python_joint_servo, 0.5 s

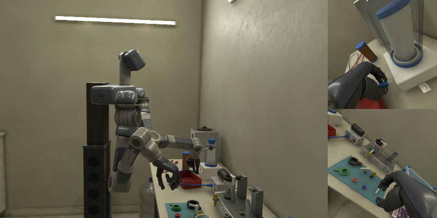R joints 107 13 -43 130 51 -115 -40, 272 -371 192, 1 0 -100, 99 16 1, 23, tips 15 28 124, 24 66 126, 7 66 125, -10 40 66, -21 40 59. L joints -64 58 100 85 -96 -64 88, 454 239 48, 14 3 -99, 18 -98 0, 10, tips 14 -34 124, 24 -58 125, 6 -59 124, -10 -43 56, -22 -42 51. Torso joints 595. Base. Camera 274 -1431 622, -2 99 -10, 100 3 2
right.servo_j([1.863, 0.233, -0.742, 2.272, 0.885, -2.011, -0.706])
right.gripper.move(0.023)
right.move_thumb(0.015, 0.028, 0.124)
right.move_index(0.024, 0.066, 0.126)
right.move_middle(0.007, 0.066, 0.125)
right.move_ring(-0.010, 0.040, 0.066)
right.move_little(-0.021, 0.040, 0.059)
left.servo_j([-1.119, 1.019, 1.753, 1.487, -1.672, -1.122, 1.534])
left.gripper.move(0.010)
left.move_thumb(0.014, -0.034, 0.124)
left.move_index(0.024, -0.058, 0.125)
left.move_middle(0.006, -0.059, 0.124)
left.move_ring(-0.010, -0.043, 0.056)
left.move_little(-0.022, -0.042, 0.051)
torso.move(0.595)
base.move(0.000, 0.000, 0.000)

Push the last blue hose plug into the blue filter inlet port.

right.servo_j([1.862, 0.234, -0.742, 2.273, 0.886, -2.011, -0.704])
right.move_middle(0.007, 0.065, 0.125)
left.servo_j([-1.112, 1.016, 1.750, 1.476, -1.673, -1.123, 1.538])
left.gripper.move(0.000)
left.move_thumb(0.018, -0.061, 0.113)
left.move_index(0.021, -0.045, 0.120)
left.move_middle(0.006, -0.049, 0.120)
left.move_ring(-0.011, -0.043, 0.056)
left.move_little(-0.021, -0.041, 0.051)
